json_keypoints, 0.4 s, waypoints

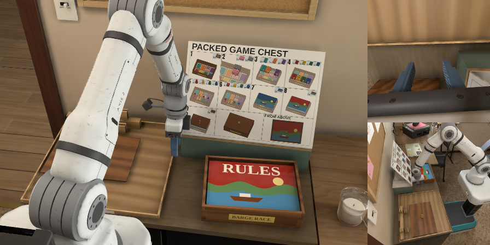R 554 -111 107, -11 0 -99, 99 3 -11, 48. Base. Camera -395 -282 1007, 76 12 -64, 15 -99 0
{"arm": {"points": [567.3, -110.2, 226.2, 519.6, -111.8, 110.9, 587.5, -109.8, 103.1]}, "base": [0.0, 0.0, 0.000]}

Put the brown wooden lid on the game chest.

{"arm": {"points": [567.8, 34.6, 222.1, 527.4, 34.2, 104.0, 595.7, 35.3, 100.4]}, "base": [0.0, 0.1, 0.000]}
